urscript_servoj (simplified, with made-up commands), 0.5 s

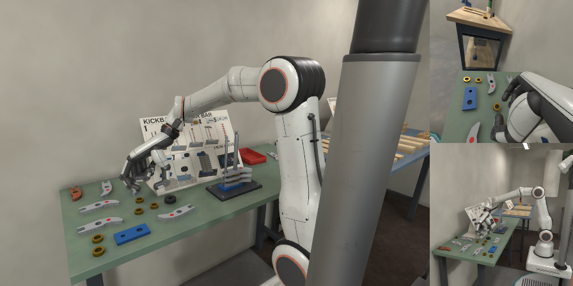R joints -4 8 102 17 81 -87, 522 185 74, -30 10 -95, 50 86 -7, 22, tips 24 36 154, 24 97 156, 9 62 106, -14 57 94, -31 56 84. Torso joints 275. Base. Camera -156 380 451, 79 -53 -30, -55 -84 2
servoj([-0.0697, 0.1482, 1.7726, 0.2889, 1.4089, -1.5207])
rq_move(213)
set_thumb([0.024, 0.036, 0.154])
set_index([0.024, 0.097, 0.156])
set_middle([0.009, 0.062, 0.106])
set_ring([-0.014, 0.057, 0.094])
set_little([-0.031, 0.056, 0.084])
set_torso([0.275])
set_base([0.000, 0.000, 0.0000])

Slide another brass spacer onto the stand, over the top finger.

servoj([-0.0739, 0.1803, 1.8185, 0.3561, 1.3420, -1.5726])
set_thumb([0.023, 0.035, 0.154])
set_little([-0.030, 0.056, 0.084])
set_base([0.000, 0.000, 0.0001])
